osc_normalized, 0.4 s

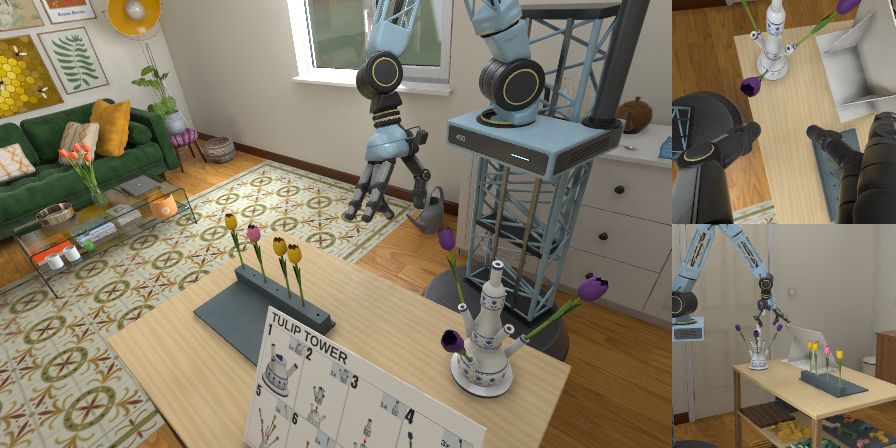R 551 141 346, 9 38 -92, 99 4 11, 62, tips 0 -44 176, 30 119 162, 0 41 178, -30 122 159. Base. Camera 998 709 776, -37 -76 -54, -86 50 -11

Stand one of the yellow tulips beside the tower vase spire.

[0.475, -0.332, 0.112, -0.195, 0.031, 0.002, 0.18, 0.000, 0.000, 0.000, 0.000, 0.000, 0.000, 0.000, 0.000, 0.000, 0.000, 0.011, -0.011, 0.000, 0.000, 0.000]
